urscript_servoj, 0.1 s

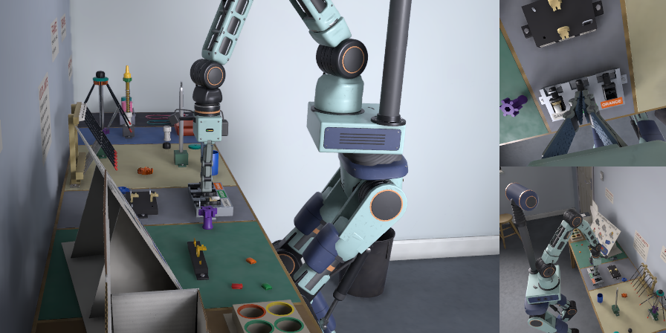R joints -26 34 4 121 -5 25 24, 386 198 792, -1 0 -100, 17 -99 0, 2. Torso joints 323. Base. Camera 346 1745 1322, -4 -95 -30, -100 3 4
servoj([-0.4541, 0.6001, 0.0622, 2.1110, -0.0795, 0.4379, 0.4106])
rq_move(251)
set_torso([0.323])
set_base([0.000, 0.000, 0.0000])

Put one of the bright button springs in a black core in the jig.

rq_move(232)
